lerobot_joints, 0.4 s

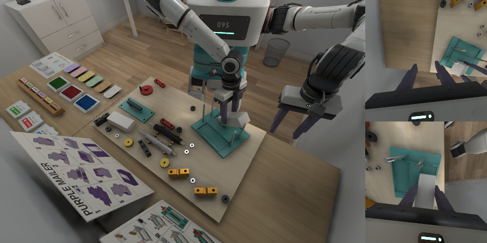R joints 123 -5 -124 92 -58 49 28, 421 85 89, 11 13 -99, -77 63 0, 53. L joints 120 37 -115 78 -66 89 27, 534 254 197, 0 0 -100, -16 -99 0, 60. Torso joints 308. Base. Camera 895 16 681, -56 -17 -81, -22 97 -5
{"right_j1.pos": 123.1, "right_j2.pos": -4.9, "right_j3.pos": -123.9, "right_j4.pos": 92.4, "right_j5.pos": -57.6, "right_j6.pos": 49.3, "right_j7.pos": 28.2, "right_grip.pos": 42, "left_j1.pos": 119.5, "left_j2.pos": 37.1, "left_j3.pos": -115.1, "left_j4.pos": 78.2, "left_j5.pos": -66.2, "left_j6.pos": 88.9, "left_j7.pos": 26.6, "left_grip.pos": 47, "t1.pos": 308.0, "forward.pos": 0.0, "left.pos": 0.0, "turn_left.pos": 0.0}

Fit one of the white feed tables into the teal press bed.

{"right_j1.pos": 121.2, "right_j2.pos": -6.7, "right_j3.pos": -123.6, "right_j4.pos": 88.1, "right_j5.pos": -56.0, "right_j6.pos": 53.0, "right_j7.pos": 26.0, "right_grip.pos": 34, "left_j1.pos": 119.3, "left_j2.pos": 37.0, "left_j3.pos": -115.1, "left_j4.pos": 77.6, "left_j5.pos": -66.1, "left_j6.pos": 88.9, "left_j7.pos": 26.2, "left_grip.pos": 47, "t1.pos": 307.6, "forward.pos": 0.0, "left.pos": 0.0, "turn_left.pos": 0.0}
